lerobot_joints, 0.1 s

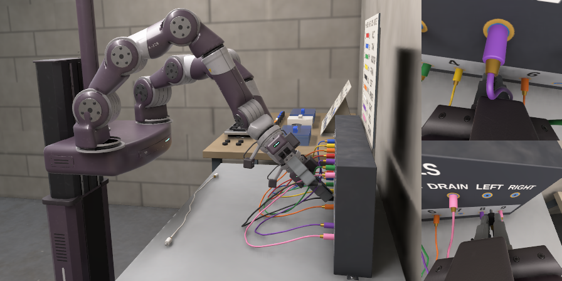R joints -10 34 20 97 56 -26 -59, 608 -173 178, 70 -24 -67, 0 -94 34, 12. L joints -23 62 9 78 63 -22 -48, 648 23 71, 70 7 -71, 1 -100 -9, 12. Torso joints 780. Base. Camera 667 -1245 510, -27 94 -21, 96 26 -3
{"right_j1.pos": -10.1, "right_j2.pos": 34.5, "right_j3.pos": 19.9, "right_j4.pos": 97.1, "right_j5.pos": 55.5, "right_j6.pos": -26.1, "right_j7.pos": -59.5, "right_grip.pos": 13, "left_j1.pos": -22.7, "left_j2.pos": 62.0, "left_j3.pos": 9.5, "left_j4.pos": 78.0, "left_j5.pos": 63.1, "left_j6.pos": -22.0, "left_j7.pos": -47.6, "left_grip.pos": 13, "t1.pos": 780.4, "forward.pos": 0.0, "left.pos": 0.0, "turn_left.pos": 0.0}

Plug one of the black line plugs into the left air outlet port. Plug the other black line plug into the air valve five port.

{"right_j1.pos": -10.1, "right_j2.pos": 34.2, "right_j3.pos": 20.0, "right_j4.pos": 97.3, "right_j5.pos": 55.4, "right_j6.pos": -26.2, "right_j7.pos": -59.3, "right_grip.pos": 0, "left_j1.pos": -22.9, "left_j2.pos": 60.6, "left_j3.pos": 11.0, "left_j4.pos": 78.7, "left_j5.pos": 60.4, "left_j6.pos": -22.7, "left_j7.pos": -44.4, "left_grip.pos": 0, "t1.pos": 780.5, "forward.pos": 0.3, "left.pos": 0.0, "turn_left.pos": 0.0}
